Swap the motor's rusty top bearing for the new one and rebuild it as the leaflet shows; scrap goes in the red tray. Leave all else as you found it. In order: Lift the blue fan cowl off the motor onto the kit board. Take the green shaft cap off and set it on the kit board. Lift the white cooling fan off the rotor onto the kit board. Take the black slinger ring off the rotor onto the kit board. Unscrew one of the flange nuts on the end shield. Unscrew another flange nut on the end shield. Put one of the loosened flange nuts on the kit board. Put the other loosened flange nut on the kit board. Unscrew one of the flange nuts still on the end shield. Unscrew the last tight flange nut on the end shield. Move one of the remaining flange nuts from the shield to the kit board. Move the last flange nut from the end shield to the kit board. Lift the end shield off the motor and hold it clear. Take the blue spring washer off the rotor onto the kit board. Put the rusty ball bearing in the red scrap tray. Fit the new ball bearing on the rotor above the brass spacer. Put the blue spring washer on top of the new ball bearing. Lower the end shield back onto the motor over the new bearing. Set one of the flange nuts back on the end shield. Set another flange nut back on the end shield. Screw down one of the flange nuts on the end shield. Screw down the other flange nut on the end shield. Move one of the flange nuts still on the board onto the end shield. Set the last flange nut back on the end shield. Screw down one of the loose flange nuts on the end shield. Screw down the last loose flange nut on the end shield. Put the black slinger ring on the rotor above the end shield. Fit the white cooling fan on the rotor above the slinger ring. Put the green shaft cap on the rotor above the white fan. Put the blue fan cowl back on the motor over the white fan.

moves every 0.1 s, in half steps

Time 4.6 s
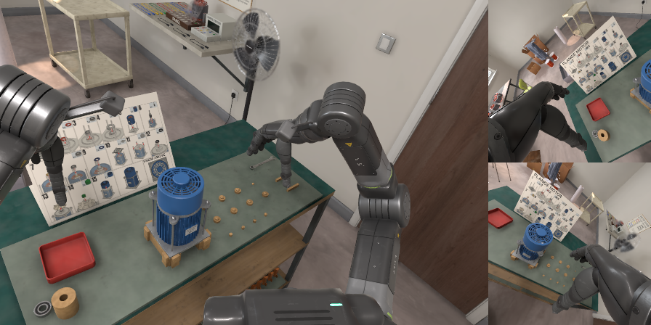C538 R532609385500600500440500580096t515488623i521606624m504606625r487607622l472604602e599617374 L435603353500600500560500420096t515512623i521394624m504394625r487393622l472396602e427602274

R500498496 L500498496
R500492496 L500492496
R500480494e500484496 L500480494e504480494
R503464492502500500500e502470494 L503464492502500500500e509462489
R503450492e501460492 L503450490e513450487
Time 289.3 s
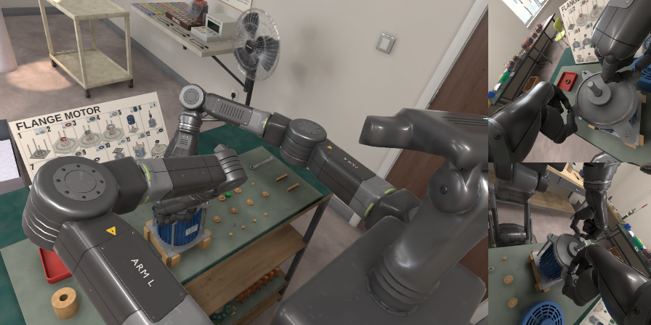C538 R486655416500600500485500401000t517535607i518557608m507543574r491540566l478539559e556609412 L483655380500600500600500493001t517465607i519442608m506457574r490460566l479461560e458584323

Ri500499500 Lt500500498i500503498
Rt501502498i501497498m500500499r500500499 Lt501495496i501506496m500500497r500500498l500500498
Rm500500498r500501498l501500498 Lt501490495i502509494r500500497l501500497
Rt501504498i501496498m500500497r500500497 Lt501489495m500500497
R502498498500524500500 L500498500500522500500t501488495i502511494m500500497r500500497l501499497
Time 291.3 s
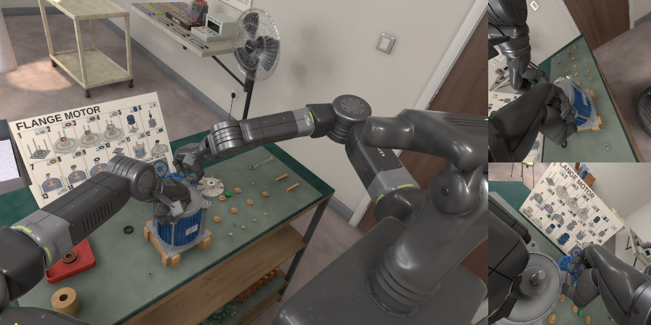C538 R486655416499600500428500569000t517535606i518556608m507544564r490543557l478541552e581594423 L483655381500600500437500422001t518465607i520444608m507455563r490457556l478458551e439599291

R506502498500598498500 L504500500500598500500e510600555
R506502496500612498500 L504500500498610500500
R506504496502618498500e399500452 L504500498498618500500
R506502494502596498500 L506500498500596500500t501489494i501511494
R504502496502550498500 L504500498500552500500
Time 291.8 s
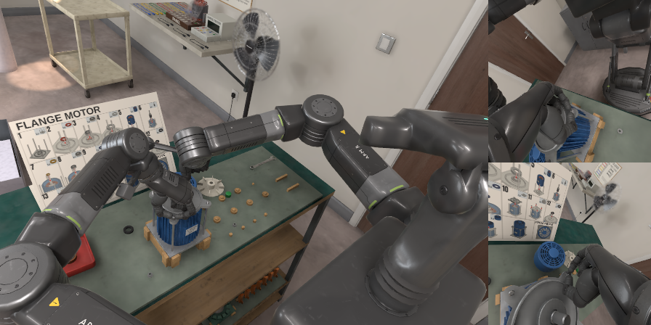C538 R487655416499600500508500600000t517535606i519556608m507544564r490543556l478541552e561593414 L484655381500600501400500498000t518464606i519444608m507455563r490457556l478458551e445613309

R504502496500516498500
hold
L502500498498500500500
hold
R502498500500500500500
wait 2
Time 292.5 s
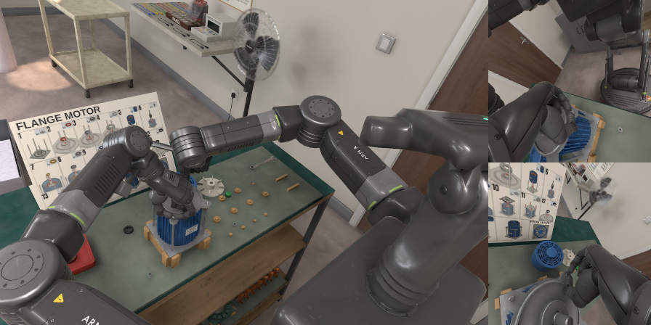C538 R487655416500600500510500599000t518535607i519555608m507544564r490543556l478541552e560593413 L484655381501600500400501501000t518464607i519444608m507455563r490457556l478458551e445613310

hold
R502500498500492500500t502510495i502491495m500501499l500500499 L502500498500492502500t501491495i502509495
R502502498500478500500t501504498i501496498 L502500498500478502500t500496498i501504498
R500504498500440500500t500499500i499500500m500499500l500500501 L500500498500440500500t500501500i499500500
R500504500500404500500i499501500m500499501l500500501e573496538 L498500498500406500500t500501500i499499500e468492425
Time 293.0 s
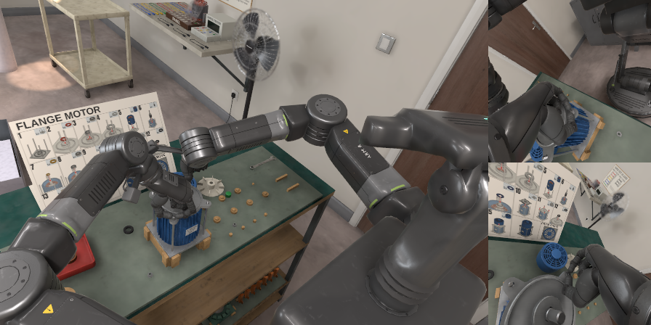C538 R487655416500600500483500598001t518534606i519555608m507544563r490543556l478541551e564593415 L483655381500600500404500473001t518465606i519444608m507455563r490457556l478458551e443613306

R500502500500392500500t500498500i499502500 L496500498500392500500t500502500i499497500e468476417
R500500500500396500500t500497500i500503500 L498500498500396500500t501503501i500497500e477456430
R500500500500402500500t500496501i500503500 L498498498500404498500t501503500i500497500
R500498500500410500500t500498500i500503500e557508519 L500496498502412498500i500498500
R500498500500418502500t500501500i500503500m500499504r500498503l500500501 L500498498502420500500t500500499i500497500m500501504r500502503l500502503
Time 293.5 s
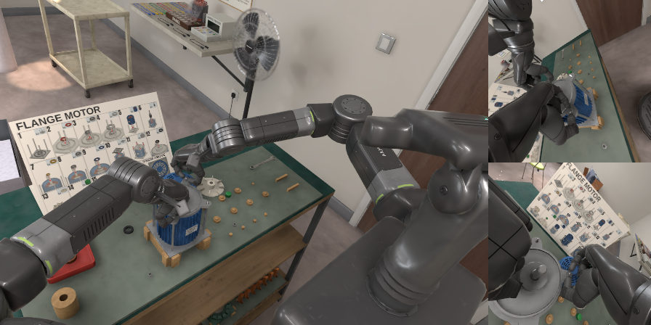C538 R486656416501600500414501551007t518530607i518560608m507544564r490543556l478541552e582594423 L483656381500600500457500410006t519469606i518440608m507455563r490457556l478458551e438605290

R500496500500422502500m500500506r500499503l501497503e535512511 L502496496500422500500t499499500m500502507r500501503l500501503e502458494
R500496500500422502500m500500506r500498507l501498504 L500496496500422500500m500501507
R498496500500420502500m500500506l501499502 L500498498500420500500m500500505r501502503l501500502
R498498500500420502500r500500504l501500502 L500500498500418500500m500499504r500502504l501502503e511486537
R498498498500416502500m499500503r500500502l500500502e482566503 L502498498500416500500l501502503
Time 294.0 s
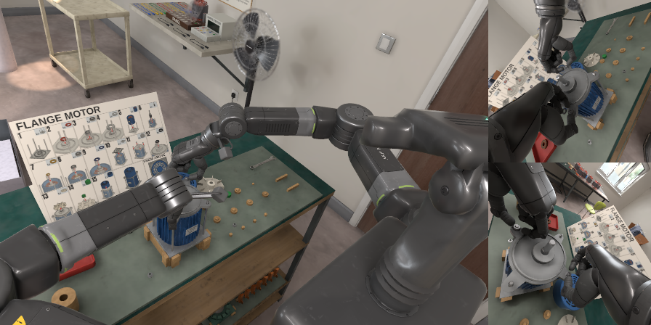C538 R486655416500600500401501484005t518532606i519561608m507543573r490541564l479539556e587601425 L482655381500600500526500403006t518468607i518438608m507457572r490460562l478460556e440598293

R500498496500414500500r500500502 L502498496500414500500i499500501r500500502l500501504
R502500496500408500500l500500502 L502498496500408500500r500500502l500500502e530488577
R498494496500398502500m500500501r500499501 L502498496498400502500r500500502
R498498494500390500500l501500502 L502498496498392502500m500500501r500500502l501500501e549492596
R500504494500388500500 L504502494498388500500r500500502e561468591
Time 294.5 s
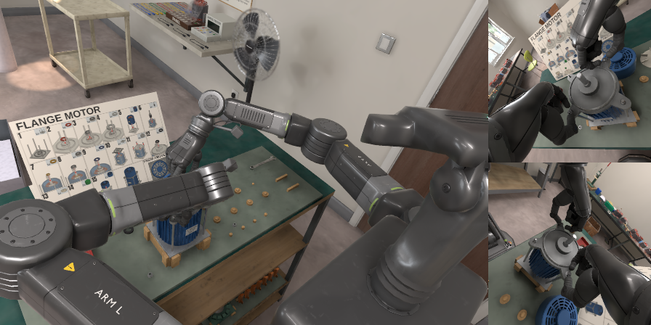C538 R485656416500600500449500414005t518532606i519562608m506543574r490540566l479539559e571611420 L483656380501600501590500457006t517468607i518438608m507456573r490460565l479461559e448595312

R500498494500398500500l500500501 L504498494498398500500e568442578
R503496492500436500500i499500500 L502496494498436502500e549448546
L502496496498474502500
hold
L502498498
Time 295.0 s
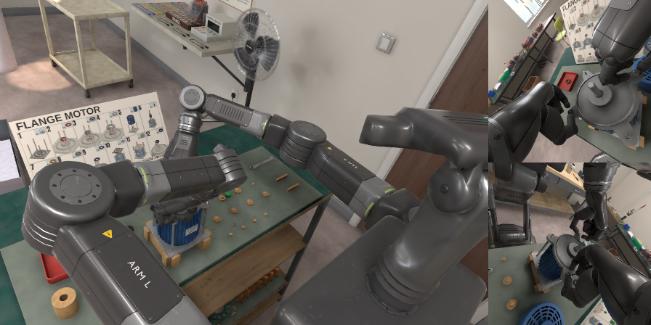C538 R485655415500600499485499401005t518532606i518562608m506543574r490540566l479539559e556610412 L483655380500600500600500494006t518468607i518438608m507456574r490460566l479461559e457587323

hold
hold
R502498498502500500500t500503500i501497500 Lt500497500i501504500l500500501
Rt500505500i501495500 Lt500495500i501506500
hold
Rt500499500i500495500 Lt500501499i500506499
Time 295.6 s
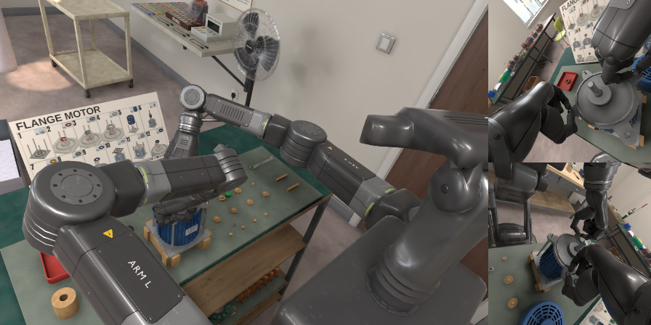C538 R486655415500600500484500401000t517535607i519557608m506543574r490540566l479539559e556610412 L483655380500600500600500494001t517465607i519442609m507456574r490460566l479461560e457587323

Ri500495500 Lt500501499i500502499
Ri499500500 Lt501497497i501506496m500500499r500500498l500500498
Rt501505498i501497498m500500499r500500499l500500499 Lt501491495i502508494m500500497r500500497
Rt501510495i501494496m500500497r500500497l501500497 Lt501489494i502510494l501500497
R502498500500510500500t501511494i502491494 L502498498500510500500m500500497r500500497l501499497
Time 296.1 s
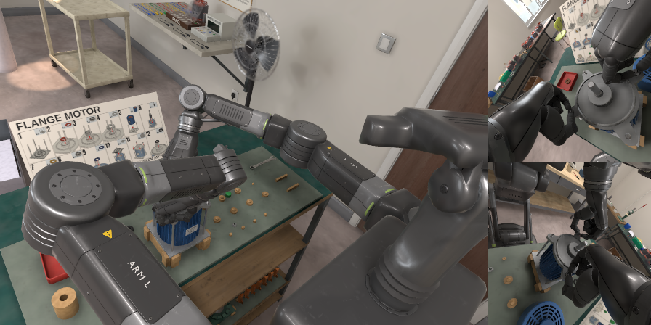C538 R485655415500600500484500401000t518535606i519555608m506543572r491540564l479539557e556610412 L483656380500600500600500493002t518466606i518443608m507456571r490460563l479461557e457587323

R500500502502548500500m500500497r500500497l501501497 L500498500500550498500t501488494i502511493m500500497r500500497
R502500502502588500500t501511495i502489494m500500497r500500497l501501498 L498498502502588498500m500500497l501500498e457496436
R504498502500608500500m500500497l500500498 L498498502502606500500m500500497r500500497l500500498
R504500502498610500500m500500497r500500497l500500498e605482542 L500500502502610500500e449504410
R504500502500604502500m500500497l500500498 L500500502500604500500m500500497r500499497l500500498
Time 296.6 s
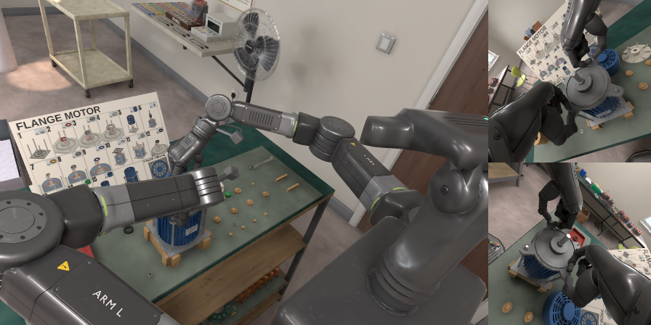C538 R485655416501600501419501442000t518535606i522555608m506544568r491540560l479540554e577610423 L482656380500600500565500424002t518466607i518443608m507456567r490460559l479460554e447586307

R504500500500592502500m500500497r499500497l500501498e565456517 L500498500500592500500
R504500500500586502500 L500498500502586500500m500500497r500499498l500499498e475510436
R504500500500580502500m500500497r500501498l500501498 L502500500502580500500e484500449
R504500500500578502500 L502498500502576500500
R504500498500574500500e502482498 L502498500500574498500m500499499r500499499l500499499
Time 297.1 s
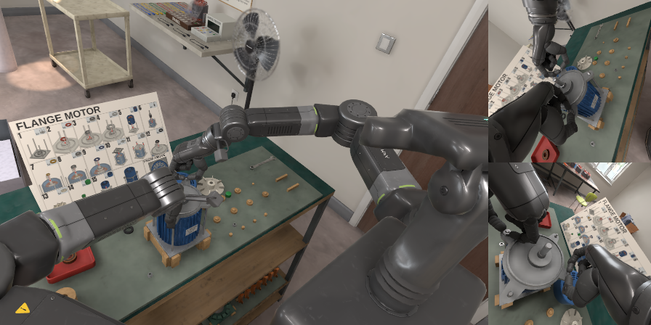C538 R486655417500600500401500511000t518535606i522555608m506544564r491541557l479541551e587598425 L483656381500600500498500400001t518466607i518443608m507456563r490459557l478459552e441588292

R504500498500572500500t502510495m500501499r499502499l500501499 L502498500500572498500
R504500498500574500500 L502500500500572500500e491534493
R504500498502572500500 L504498500502570500500t500490495i502512493r499499499e488570503
R504500498502572500500 L504498500500572500500e487592513
R504500496500582498500 L504500500500582500500e497606532
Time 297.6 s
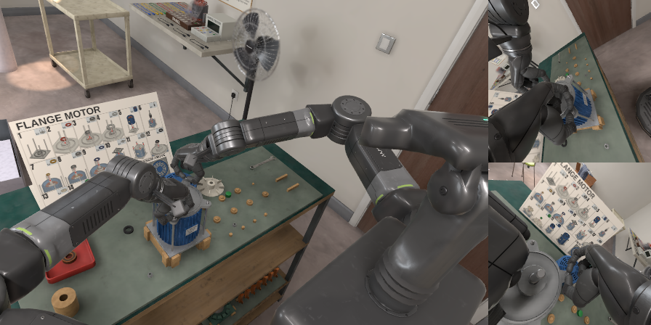C538 R487655417499600500427500569000t518535606i522555608m506545563r490542556l478542551e582595423 L483655381500600500438500421000t516465606i525446608m507455563r490458556l478458551e439600291

R504502496500596498500 L504500498500596500500t502489494r500499500e510602551
R504502496500608498500 L504502498500608498500
R504500496500618500500 L504502498500618500500t504489494
R502500496502602498500 L504500498500602500500
R502500496502556498500 L504500498500558500500
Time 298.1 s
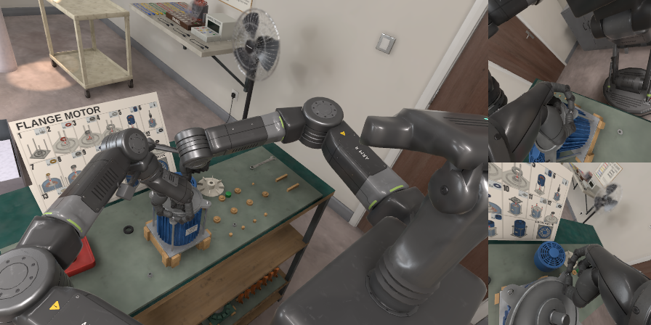C538 R487655416500600501507500600000t518535606i522555608m506545563r490542556l478542551e562595414 L484655381501600500400501498000t516464606i526447607m507455563r490457556l478458551e445615309

Le509494519
Rt503511495i499489493r500501500 Lt505489494i495510493
hold
Rt503509496i500490493 L500500498500498502500t505491495i496509494
R502502498498494498500t501503499i501496498 L500502500500492502500t501496498i501505497
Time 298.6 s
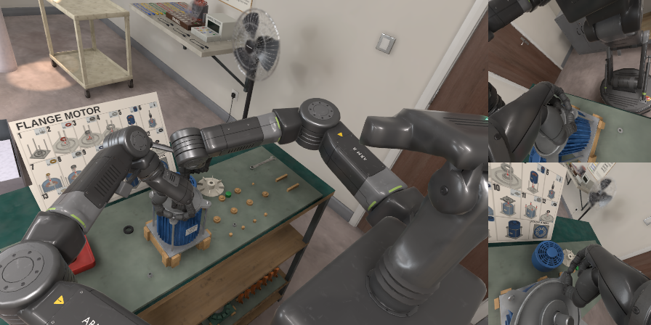C538 R487655416500600501509499600000t519535607i519555608m506545563r490543556l478542551e560595413 L484655381501600500400501501000t517465606i520445608m507455563r490457556l478458551e446614310

R500502498500482498500t499500500i503500500r500499500 L500502500500480502500t499500500i506501500
R500502500500444500500t499499500i503501500e538492521 L498502500500444502500t498501500i506500500
R498502500500406500500t500498500i502502500 L496502498500406502500t499502500i504499500
R502500500500392500500t500497501i501503500e587496541 L496500498500392500500t499503501i502498500e467482415
R502498500500396500500t500496500i501505500m500500501l500500501 L498498498500394500500t500503500i500494501m500501503r500501502l500501501e476462428
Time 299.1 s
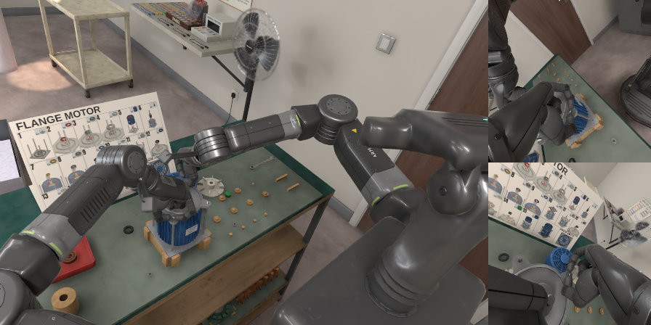C538 R486656416501600500448500585003t518533607i522557608m506545563r490542556l478542551e572594419 L483656381500600499420500441003t516468607i527445607m507455563r490457556l478458551e440613298

R502498502500404500500t499495500 L500498500500402500500t501501500i495492501m500501506r500500504l500501503
R500498502500410502500t500499500i499504500m500499504r500499502l500499501e561510521 L500498498502412500500i494492501e491458463
R500498502500414502500t500502500i498502500m500499507r500499506l501497503 L500498498502418500500i495497500m500500506r500500504
R500494500500418502500i497501500m500499507r500500505l501497504e535510511 L500496496502420500500i498500500m499500505r500503504l501502503e503458490
R498496500500422502500m500500506r500499503l501499506 L500498496500420498500i499501500r500503504l501502503
